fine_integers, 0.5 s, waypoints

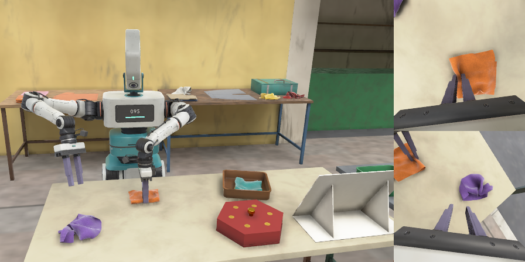R 564 -278 930, 40 14 -91, 71 -67 22, 39. L 548 15 815, 0 0 -100, -100 -1 0, 14. Base. Camera 2008 -117 1606, -93 23 -30, 23 97 4
56409,-27778,92989,27475,12622,6691,3903,54761,1508,81529,-22288,22050,-10,1367,0,0,0

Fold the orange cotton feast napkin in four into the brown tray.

56411,-27780,92990,27473,12622,6691,3903,54061,1569,81484,-22321,22080,-8,0,-1,3,0
